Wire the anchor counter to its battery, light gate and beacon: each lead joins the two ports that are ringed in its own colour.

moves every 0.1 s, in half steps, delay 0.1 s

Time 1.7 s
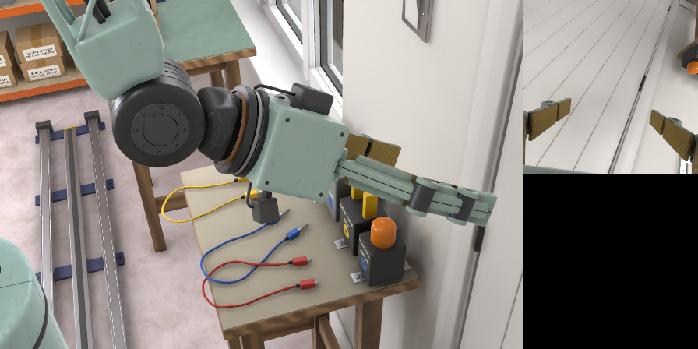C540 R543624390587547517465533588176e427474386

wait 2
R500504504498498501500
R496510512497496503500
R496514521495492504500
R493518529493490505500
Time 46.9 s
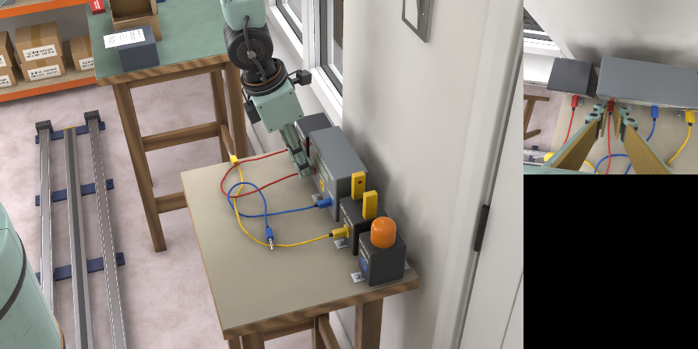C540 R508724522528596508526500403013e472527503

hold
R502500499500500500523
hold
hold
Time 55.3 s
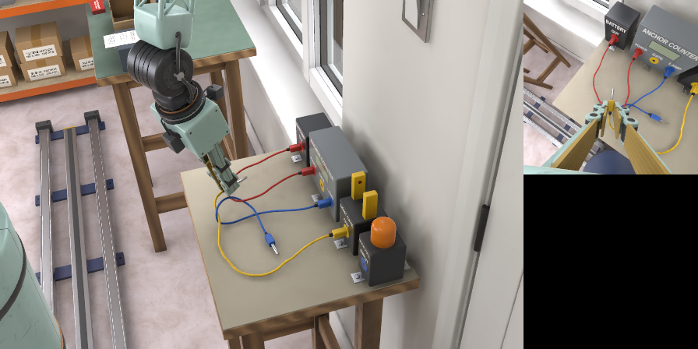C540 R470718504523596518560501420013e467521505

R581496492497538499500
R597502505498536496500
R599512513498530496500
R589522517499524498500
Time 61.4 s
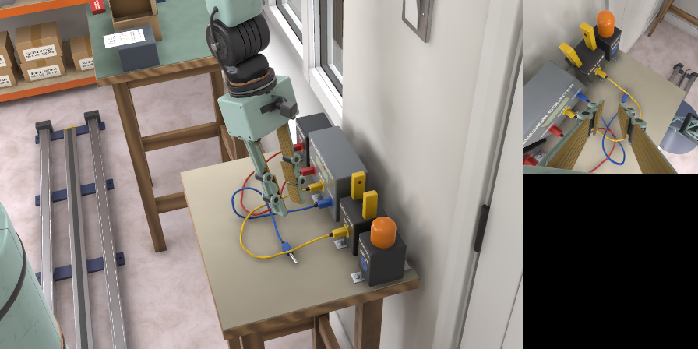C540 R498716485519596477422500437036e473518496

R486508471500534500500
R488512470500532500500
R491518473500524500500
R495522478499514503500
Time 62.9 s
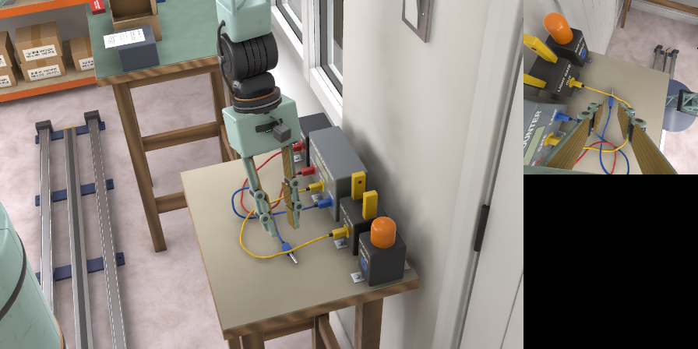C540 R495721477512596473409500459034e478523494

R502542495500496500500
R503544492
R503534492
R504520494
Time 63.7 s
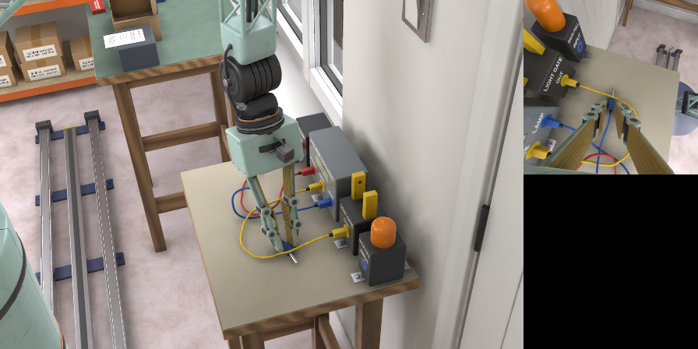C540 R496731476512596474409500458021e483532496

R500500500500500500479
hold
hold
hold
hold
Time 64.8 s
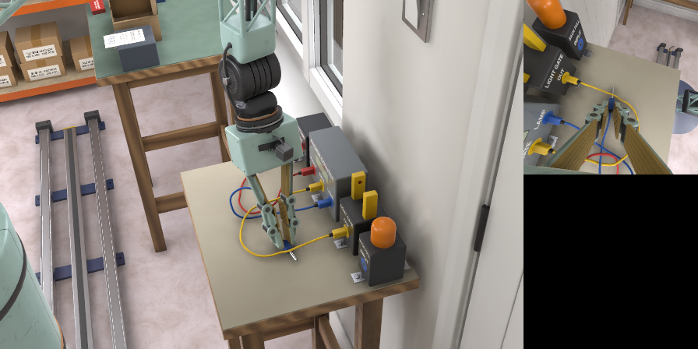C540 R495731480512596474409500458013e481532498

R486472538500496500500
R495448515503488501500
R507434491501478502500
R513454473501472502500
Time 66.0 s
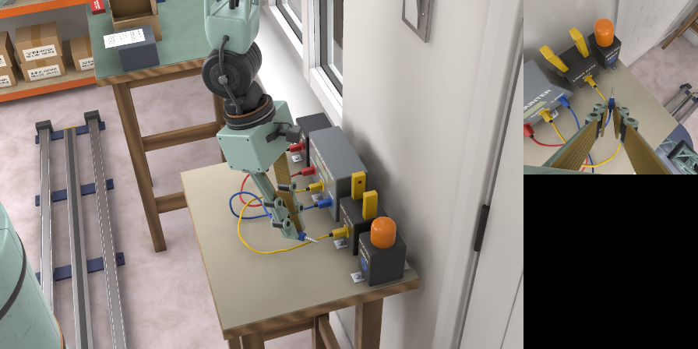C540 R501718469525596486452500412013e484519483

R517500463499462498500
R519500462499462498500
R520500464500462500500
R520500464500464500500
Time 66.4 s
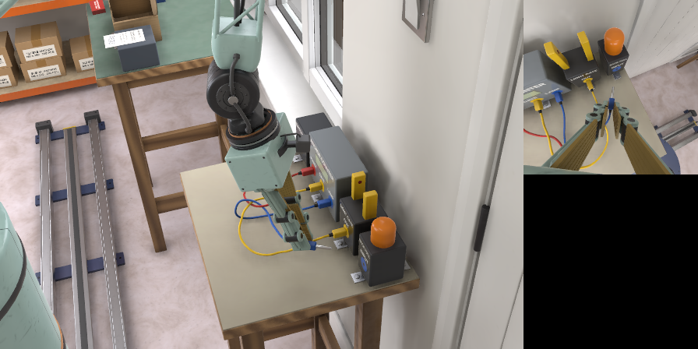C540 R505718461529596494480500402013e492520472

R519500462500464500500
R517502463500464500500
R520504466500464500500
R524510469500466500500
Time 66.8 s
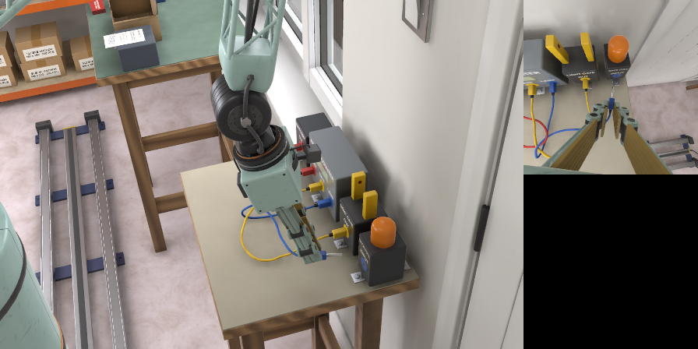C540 R509719453529596502507500400013e500521458

R528516473500470500500
R529520481502478499500
R526522489500486500500
R517518495500492500500
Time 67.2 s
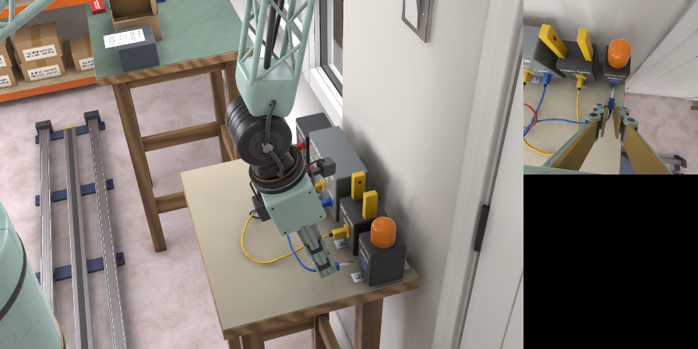C540 R515723449528596507525500403013e507525448

hold
hold
hold
hold
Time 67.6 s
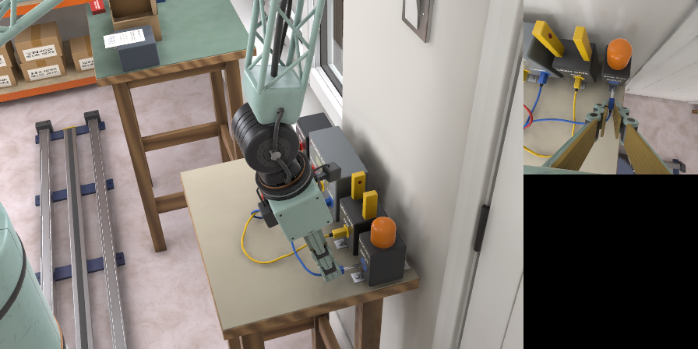C540 R516724448528596507526500403013e507526447

R503502501
R507502501
R512502504
R512500504
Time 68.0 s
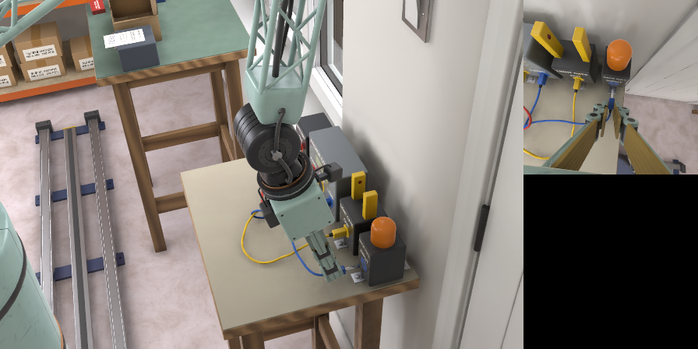C540 R518724449528596507526500403013e508526447

R512498504
R515500505
R519500505
R525500507
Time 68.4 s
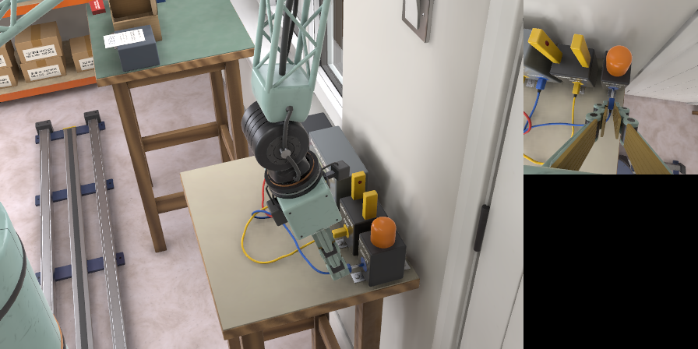C540 R521724450528596507526500403013e507526447

R529500507
R534500510
R539498510
R526500506
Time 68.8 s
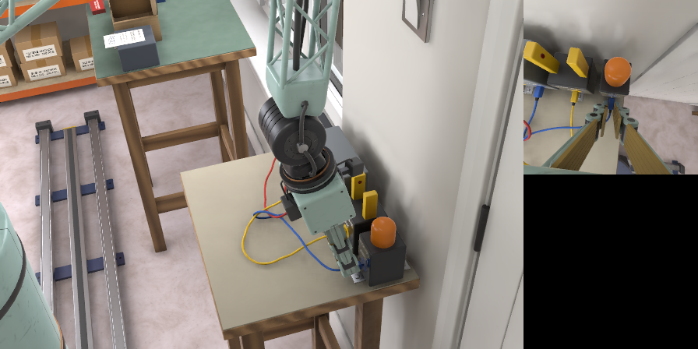C540 R526724451526596507526500403013e507525446

hold
R507502501
R500500500
hold
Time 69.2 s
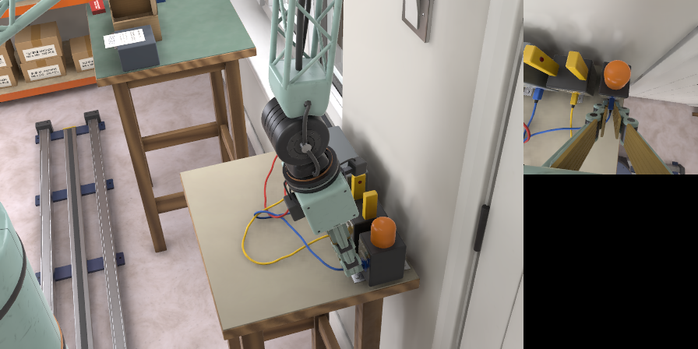C540 R526724451527596507526500403013e507525446

R500500500
hold
hold
R500500500500500500523
hold
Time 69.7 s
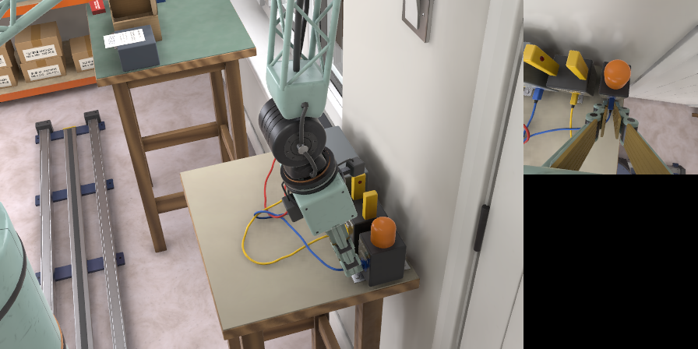C540 R526724451528596507526500403013e507525447

R502500499
hold
R500500500
hold
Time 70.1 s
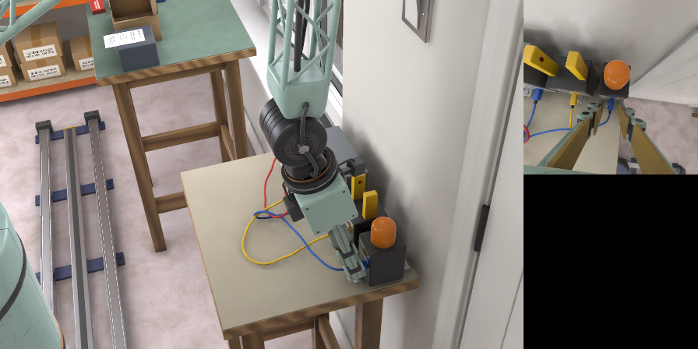C540 R526724451528596507526500403036e507525446

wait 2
R495488498
R488466496
R476442495500500500513
R466426490
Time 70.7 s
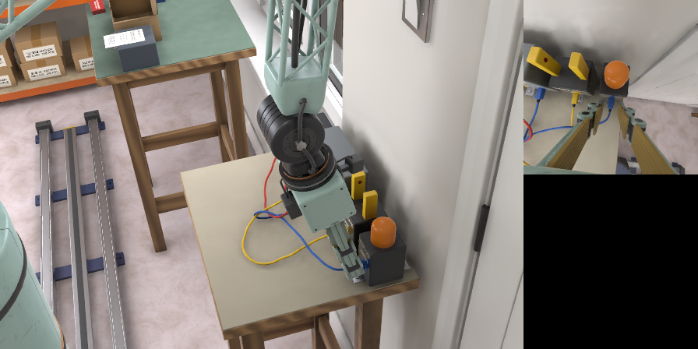C540 R525719451528596507526500403036e504518445

R460426488500500500528
R460436488
R466454492500500500513
R476468495
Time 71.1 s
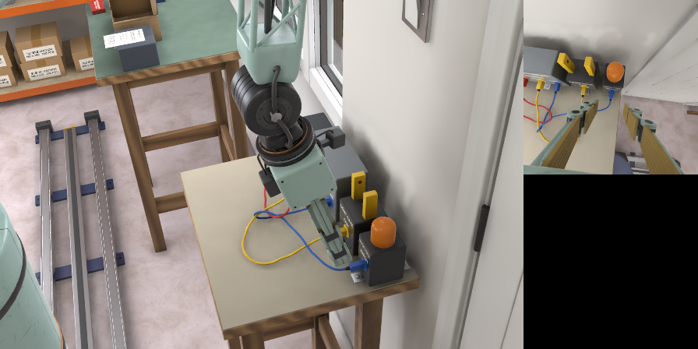C540 R516704448529595508526500403067e495505443

R486482497
R495492498499500503500
hold
hold
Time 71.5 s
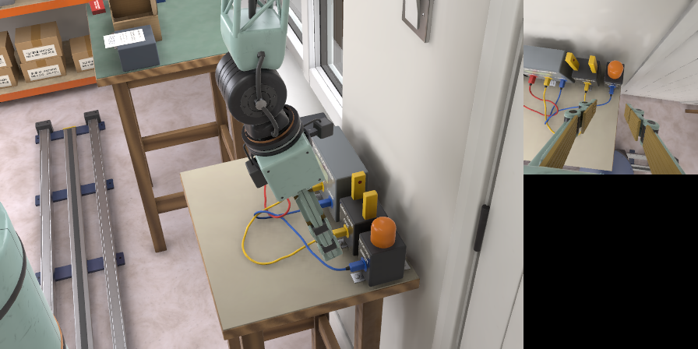C540 R514701448528596508526500403070e493502443

hold
hold
hold
hold
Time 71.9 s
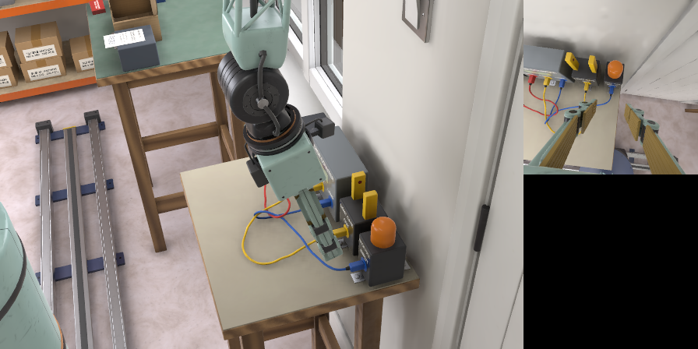C540 R514701448528596507526500403070e493502443

hold
hold
hold
hold
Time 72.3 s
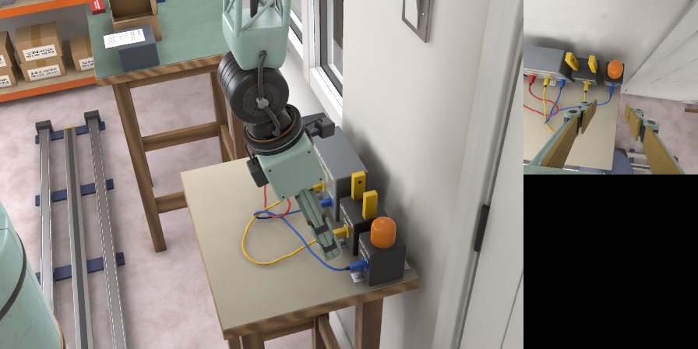C540 R514701448528596507526500403070e493502443

done
